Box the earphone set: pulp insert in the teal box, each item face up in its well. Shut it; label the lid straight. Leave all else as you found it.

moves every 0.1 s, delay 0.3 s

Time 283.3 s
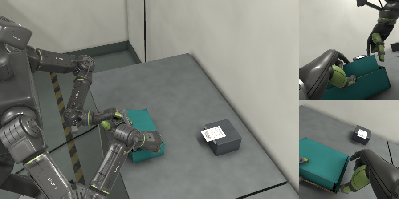C543 R500771473487594531594502533057t515498625i515596625m506543573r490540566l479539559e446760394 L476772499577560478436573476012t517466622i515424625m506455562r490457556l478458551e425754579

L499499500t497527505i498484503r500501508
Lt499507501i499495501
L498498500t500498500i500501500
R499498501 L498498501499500501500t500496500
L499499502
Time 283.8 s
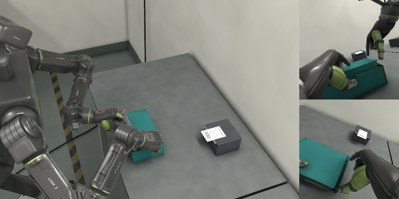C543 R500771473487594530594502533058t515497625i515597625m506544574r490540566l478539559e446760394 L476772498572565477431567474031t515486625i515423626m506456574r490460566l479461560e424754579

R500498501 L499500502500500502500t500499500
L498500501499500505500
L498500500496500510500
L498501500494500514500
L497502500494500516500e501495503
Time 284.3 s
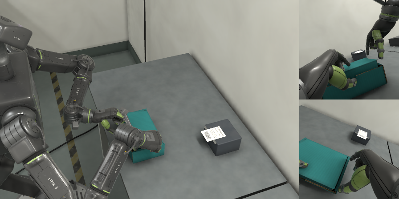C543 R500771474487594530594502533058t515497625i515597625m506544574r490540566l478539559e446760394 L475773499570567476429565474026t515482625i515425625m506456574r490460566l479461560e424754580

L497502501495500516500
L498503501495500516500
L499505501495500515500
L499507501496500512500
L498506500497500508500i500503500
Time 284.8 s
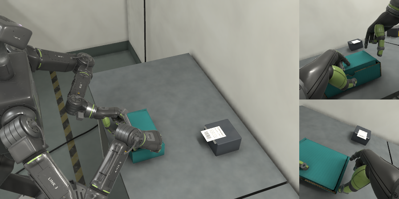C543 R500771474487594530594502533058t515497625i515597625m506544574r490540566l478539559e446760394 L474774498550581469414540468027t515481625i515424626m506456574r490460566l479461560e424752581

hold
hold
Li500505499
hold
R502497504500500497500t500510500i500489500 L499496504i500506499
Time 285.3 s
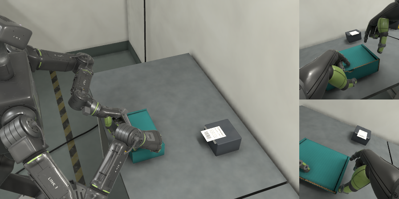C543 R500771474487594530594502534058t515497625i515597625m506544574r490540566l478539559e446760394 L473777498537586464409525466027t515481625i515423626m506456574r490460566l479461560e423753582

R509493512501501491500t500511500i500488500 L497486511501500501500e502488509
R514490518501501486500t500511500i500489500 L497478524503499502500i500502500
R516488521501501484500t500510500i500488500 L496479539504499504500i500498501
R515488521502502484500t500510500i500488500 L495484549505499505500e480478538
R515489520502502483500t500510500i500488500 L494488552506499506500i500498500e476475539
R515491519502502483500t500509500i500488500 L494491552506499506500e472475537
